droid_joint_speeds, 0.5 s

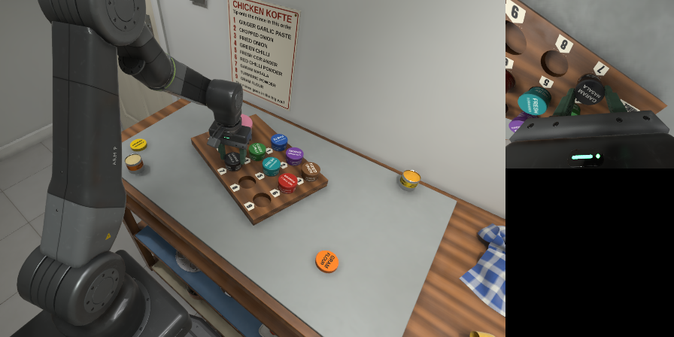R joints -18 40 91 0 45 -2, 555 89 78, 8 3 -100, -34 94 0, 54. Torso joints 492. Base. Camera 81 -370 701, 55 44 -71, 63 -78 0

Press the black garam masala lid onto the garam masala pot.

[0.00, -0.01, 0.01, 0.00, 0.00, 0.00, 0.61, 0.001, 0.000, 0.000, 0.000]
